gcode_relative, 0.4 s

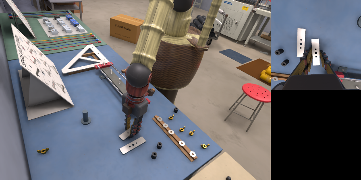R 485 472 22, -1 0 -100, 39 -92 0, 27. Base. Camera 702 879 605, -36 -69 -63, -92 38 11

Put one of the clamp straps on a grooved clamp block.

G91 G1 X-9.3 Y-12.6 Z55.4 A-0.1 B0.1 C-3.0 S18.2
